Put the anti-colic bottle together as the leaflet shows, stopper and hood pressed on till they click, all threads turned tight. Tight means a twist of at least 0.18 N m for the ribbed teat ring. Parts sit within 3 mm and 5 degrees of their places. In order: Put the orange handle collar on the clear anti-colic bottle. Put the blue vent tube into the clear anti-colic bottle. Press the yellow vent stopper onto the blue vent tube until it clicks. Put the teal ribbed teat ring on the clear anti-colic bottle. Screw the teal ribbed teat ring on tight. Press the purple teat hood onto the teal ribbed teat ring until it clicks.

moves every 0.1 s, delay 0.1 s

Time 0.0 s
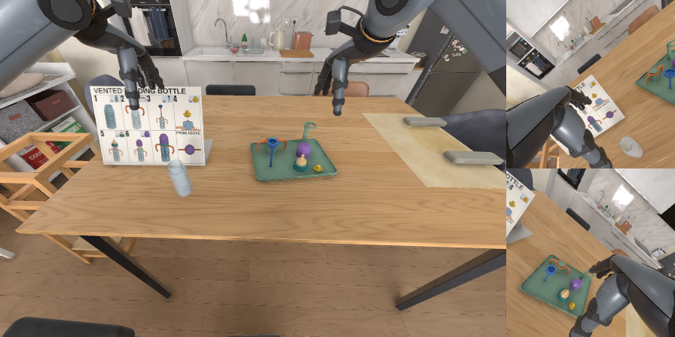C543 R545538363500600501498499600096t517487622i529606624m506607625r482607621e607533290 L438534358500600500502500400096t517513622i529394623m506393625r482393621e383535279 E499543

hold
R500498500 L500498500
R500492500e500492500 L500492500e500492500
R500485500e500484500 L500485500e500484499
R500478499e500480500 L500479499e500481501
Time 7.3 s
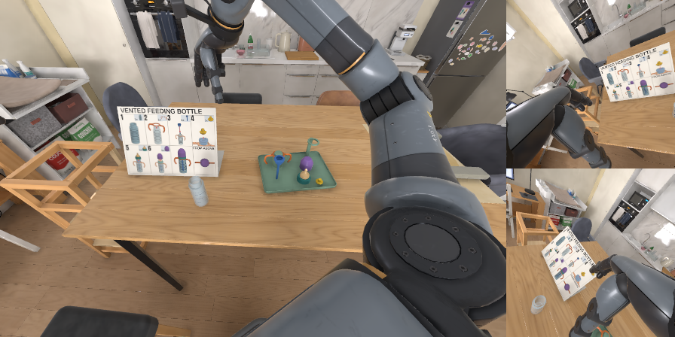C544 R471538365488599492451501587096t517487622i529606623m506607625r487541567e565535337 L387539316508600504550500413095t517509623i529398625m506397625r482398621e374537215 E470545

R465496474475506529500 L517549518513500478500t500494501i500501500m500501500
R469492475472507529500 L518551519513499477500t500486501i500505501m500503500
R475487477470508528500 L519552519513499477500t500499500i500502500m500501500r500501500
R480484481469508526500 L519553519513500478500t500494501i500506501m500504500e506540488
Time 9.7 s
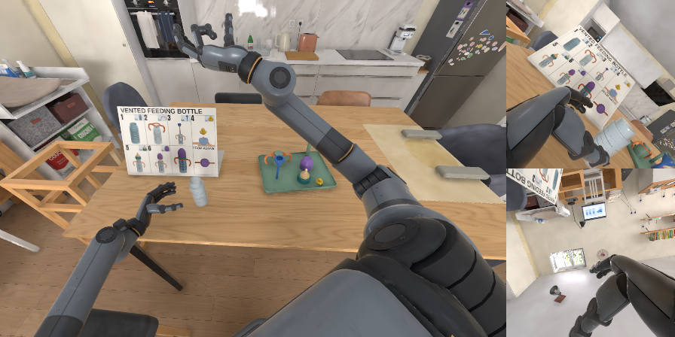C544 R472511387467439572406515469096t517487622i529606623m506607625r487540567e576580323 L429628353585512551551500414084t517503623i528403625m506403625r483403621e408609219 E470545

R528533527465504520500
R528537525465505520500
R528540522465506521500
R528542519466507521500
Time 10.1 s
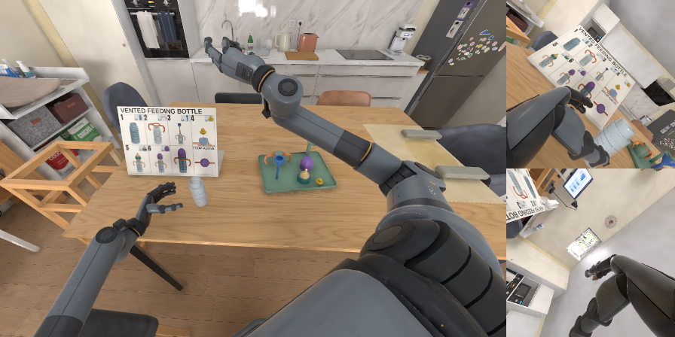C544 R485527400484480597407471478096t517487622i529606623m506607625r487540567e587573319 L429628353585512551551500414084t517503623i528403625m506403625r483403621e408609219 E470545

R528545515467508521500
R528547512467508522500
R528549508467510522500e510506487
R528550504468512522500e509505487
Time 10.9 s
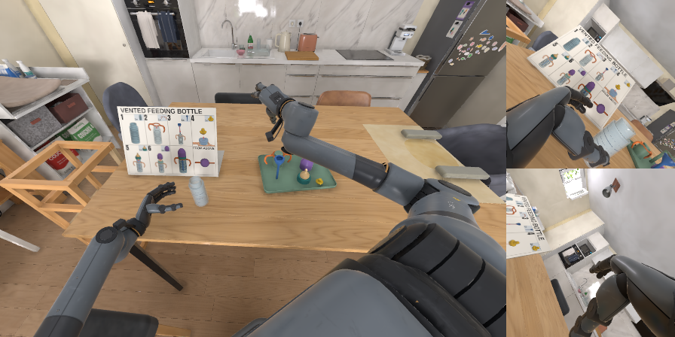C544 R510572408493569572449435557096t517488622i529605624m506607625r487540567e596576308 L429628353585512551551500414084t517503623i528403625m506403625r483403621e408609219 E470545

R523537511470516505500t500510501i499486500m500488500
R521536515470515502500t500512500i499494500m500488500
R520539517472514500500i500495500m500495500
R519544516475512500500t500503500m500496500
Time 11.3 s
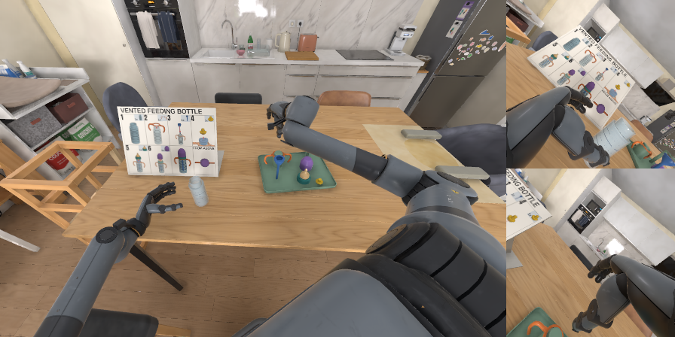C544 R521591412498594535473466590074t517501624i528591625m506592625r487540567e594573313 L429628353585512551551500414084t517503623i528403625m506403625r483403621e408609219 E470545

R515542513479510501500t500501500
R512536510484508501500t500506500i500496500m500495500r500500499
R507522505491505501500t500499500i500499500m500499500r500500501
R503507501t500499500i500501500m500501500
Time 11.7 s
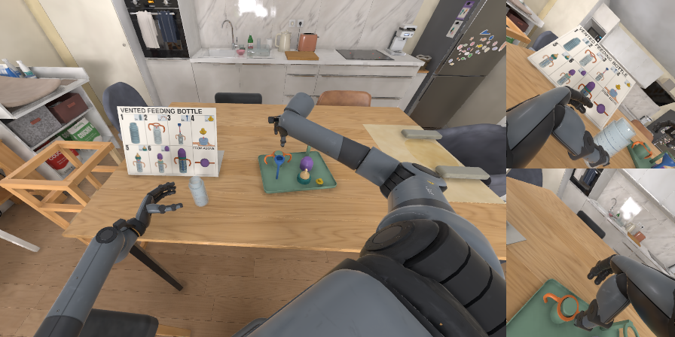C544 R528609417500600503489498599065t517506624i527587625m506587625r487540566e586574319 L429629353585512551551500414084t517503623i528403625m506403625r483403621e408609219 E470545

hold
R500499499i500501500
Rr500500499
hold
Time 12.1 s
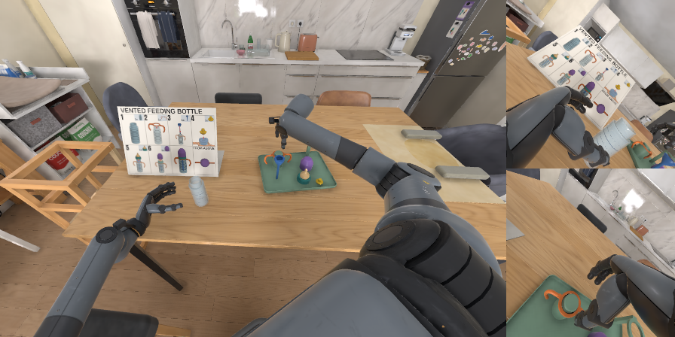C544 R529611417500600500491500600066t517505624i527588625m506588625r487540567e585575320 L429628353585512551551500414084t517503623i528403625m506403625r483403621e408609219 E470545

hold
hold
L507502502
L514505505
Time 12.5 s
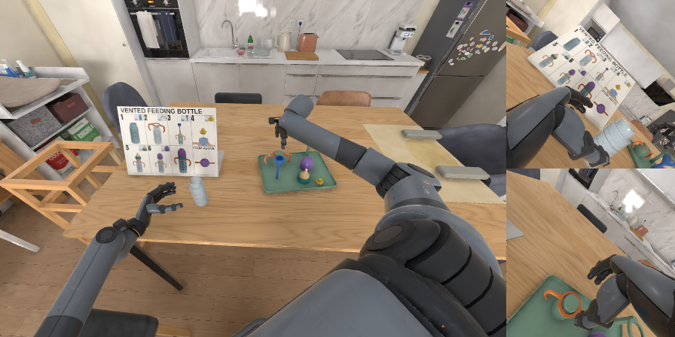C544 R529611417500600500491500600066t517505624i527588625m506588625r487540566e585575320 L429629353585512551551500414084t517503623i528403625m506403625r483403621e408609219 E470545

L520507509
L522507511
L523506512
L522504512
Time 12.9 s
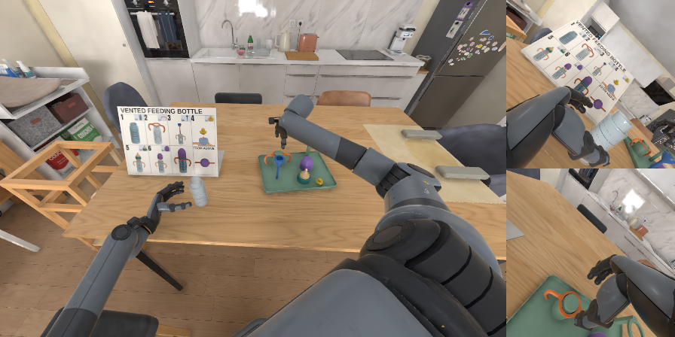C544 R529611417500600500491500600066t517505624i527588625m506588625r487540566e585575320 L437631356585512551551500414084t517503623i528403625m506403625r483403621e412610222 E470545

L520503511e503499512
L517503510t500497500i500504500m500503500r500503500
L514503508t500495500i499506500m500505500r500505500
L511502506t500495500i499506500m500505500r500505500
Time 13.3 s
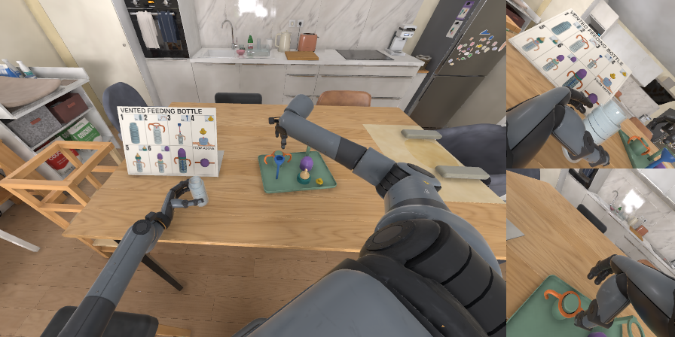C544 R529611417500600500491500600066t517505624i527588625m506588625r487540566e585575320 L445633361585512551551500414082t517503624i528405625m506404625r483404621e414611228 E470545

L505500503t500495500i500504500m500505500r500505500
Lt500491501i500505501m500503500
Lt500498500i500501500
hold
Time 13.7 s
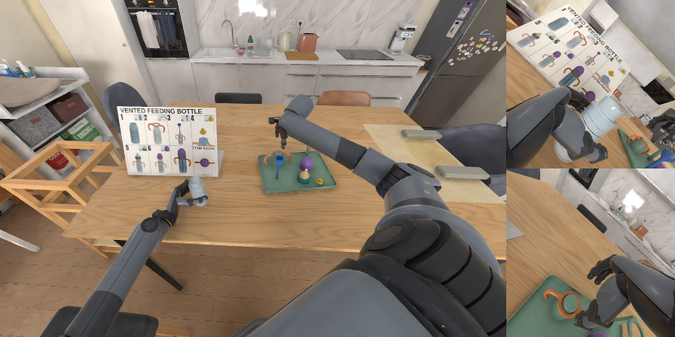C544 R529611417500600500491500600066t517505624i527588625m506588625r487540566e585575320 L448633363585512551551500414068t517495624i527412625m506410624r484410621e415610229 E470545

L500500500
hold
Lt500498500i500503500m500503500r500503500
Lt500495500i499505500m500505500r500505500
L499500499i499505500m500505500r500505500
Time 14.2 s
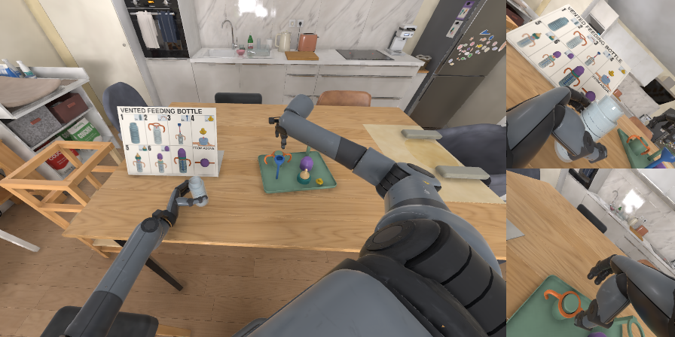C544 R529611417500600500491500600066t517505624i527588625m506588625r487540566e585575320 L448633363585512551551500414067t517495624i527412625m506411625r484411621e415610229 E470545

L498499499t500495500i499505500m500505500r500505500
Lt500496500i500505500m500505500r500505500
Lt500496500i500505500m500505500r500505500
Lt500496500i500505500m500505500r500505500
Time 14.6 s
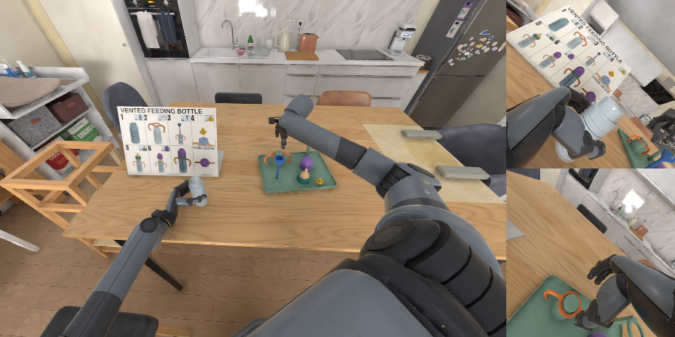C544 R529611417500600500491500600066t517505624i527588625m506588625r487540566e585575320 L448633363585512551551500414055t517489624i527419625m506418625r484418621e415610229 E470545

Lt500496500i500505500m500505500r500505500
Lt500501500i500501500m500505500r500499500
Lt500496500i500501500m500500499r500501500
Lt500489499i500504499m500500499
Lt501482498i499508499m500502499r500502500
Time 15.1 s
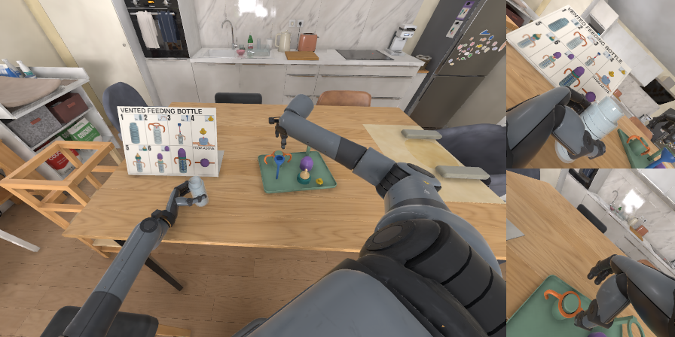C544 R529611417500600500491500600066t517505624i527588625m506588625r487540566e585575320 L448633363585512551551500414050t517489624i526423625m506423625r485421621e415610229 E470545

Lm500504500r500502500
Lt501483498i499510499m500506500r500503500
Lm500506499
R500501500
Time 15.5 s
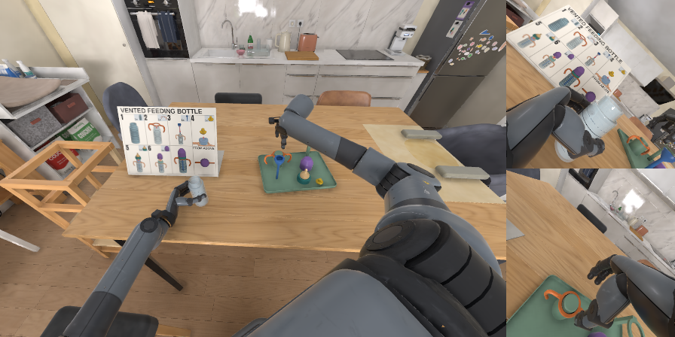C544 R529611417500600500491500600066t517505624i527588625m506588625r487540566e585575320 L448633363585512551551500414047t517487624i526424625m506423625r485421621e415610229 E470545

R500506500
R499512500500501500500
R498518499
R498521499500501500500
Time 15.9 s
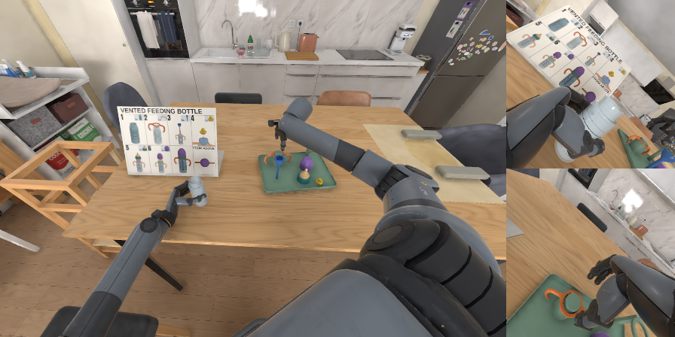C544 R528614417500600500491500600066t517505624i527588625m506588625r487540566e585576320 L448633363585512551551500414047t517487624i526424625m506423625r485421621e414610229 E470545

R499522500500501500500
R498523499500501500500
R499521499
R499519499500501500500t500501500i500497500m500497500
